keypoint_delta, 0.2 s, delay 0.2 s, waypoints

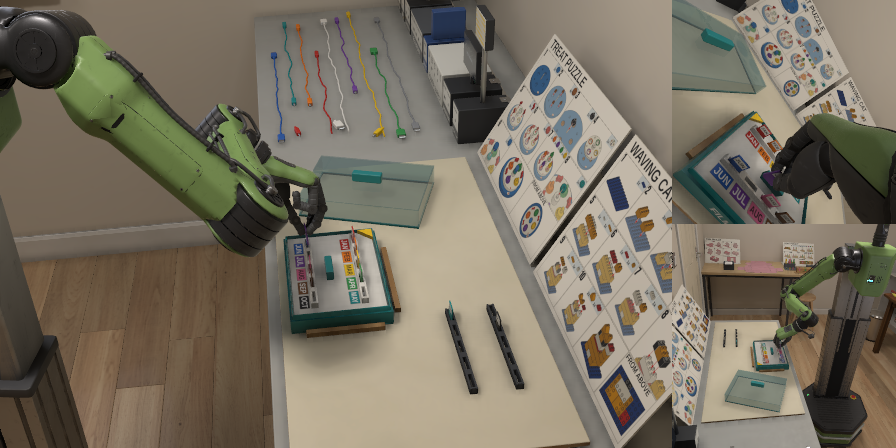R -96 857 1284, 15 93 -33, 98 -8 20, 0, tips 15 40 125, 24 53 125, 6 53 126, -10 42 56. Base. Camera 1789, -3 55 83, 100 5 0

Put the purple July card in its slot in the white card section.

R501504500498500500498500500t501509497i499496498m499495498r500500500 B500500499
